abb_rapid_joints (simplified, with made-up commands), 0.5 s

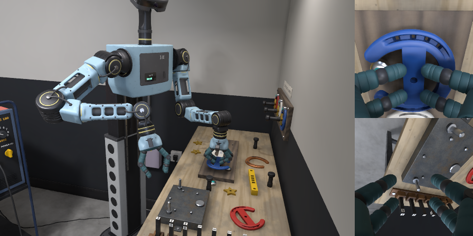R joints -8 64 -17 135 35 -78 -1, 391 -290 146, 38 -6 -92, 60 77 20, 44, tips 19 -30 131, 19 30 131, -19 30 131, -19 -30 131. L joints 12 -6 -21 88 -1 -101 44, 438 79 44, 0 -1 -100, -92 -38 0, 15, tips 19 15 109, 19 -16 109, -19 -16 109, -19 15 109. Torso joints 824. Base. Camera 947 -898 609, -58 75 -30, 79 62 3
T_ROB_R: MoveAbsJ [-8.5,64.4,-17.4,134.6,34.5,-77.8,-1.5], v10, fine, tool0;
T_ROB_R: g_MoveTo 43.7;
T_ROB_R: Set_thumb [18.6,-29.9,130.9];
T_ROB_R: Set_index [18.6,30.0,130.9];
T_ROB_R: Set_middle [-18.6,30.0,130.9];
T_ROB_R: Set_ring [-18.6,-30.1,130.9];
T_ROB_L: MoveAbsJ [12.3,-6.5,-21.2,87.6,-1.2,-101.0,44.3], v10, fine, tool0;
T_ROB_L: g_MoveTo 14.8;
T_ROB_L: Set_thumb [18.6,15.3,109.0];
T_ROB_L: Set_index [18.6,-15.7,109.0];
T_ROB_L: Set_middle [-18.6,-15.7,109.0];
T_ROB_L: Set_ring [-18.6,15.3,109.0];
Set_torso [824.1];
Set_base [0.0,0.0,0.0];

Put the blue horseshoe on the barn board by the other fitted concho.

T_ROB_R: Set_thumb [18.6,-29.6,131.0];
T_ROB_R: Set_index [18.6,30.4,130.9];
T_ROB_R: Set_middle [-18.6,30.4,130.9];
T_ROB_R: Set_ring [-18.6,-30.4,131.0];
T_ROB_L: MoveAbsJ [12.1,-6.4,-21.2,85.2,-1.2,-98.3,44.3], v20, fine, tool0;
T_ROB_L: g_MoveTo 0.0;
T_ROB_L: Set_thumb [18.6,7.3,103.8];
T_ROB_L: Set_index [18.6,-3.7,100.8];
T_ROB_L: Set_middle [-18.6,-3.7,100.8];
T_ROB_L: Set_ring [-18.6,3.3,100.6];
Set_base [0.0,-0.1,0.0];
